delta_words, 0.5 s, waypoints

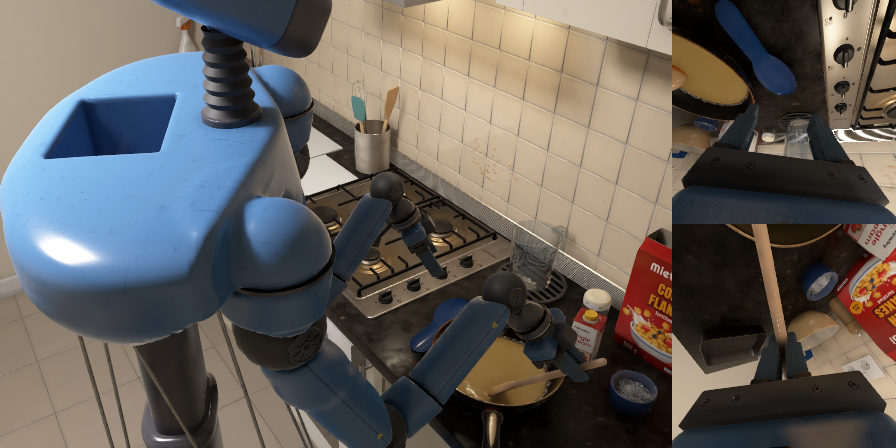R 426 877 842, 68 73 -11, 43 -27 86, 12. L 207 898 1216, 50 87 2, -4 0 100, 70. Base. Camera 1066, -1 55 84, 100 2 0

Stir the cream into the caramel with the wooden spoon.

R right 55 down 1 away 42 tipaway 0 close 12 L right 1 down 1 away 1 B500500500
